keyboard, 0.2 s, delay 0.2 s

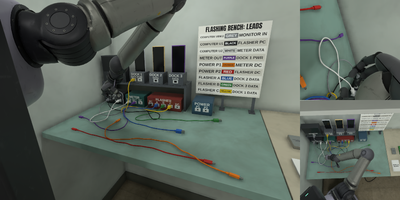R -181 240 736, 18 90 39, -91 0 42, 12, tips 14 22 91, 15 57 92, 6 37 62, -8 34 55. Base. Camera 362, -2 33 95, 100 5 0

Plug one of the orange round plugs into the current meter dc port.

> a1 f28
